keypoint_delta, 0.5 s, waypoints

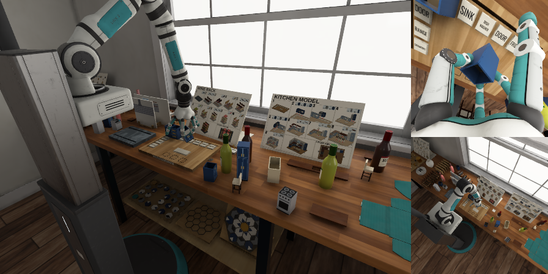R -139 496 1072, -7 99 8, 49 10 -87, 49, tips 0 -32 147, 96 -31 142, 19 27 146, -18 26 147, -90 -29 145. Base. Camera 614, -3 45 89, 100 6 0

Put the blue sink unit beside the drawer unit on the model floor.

R503509549521488528416491546t500514494i500500500m497488496r503488496l500499500 B500500500
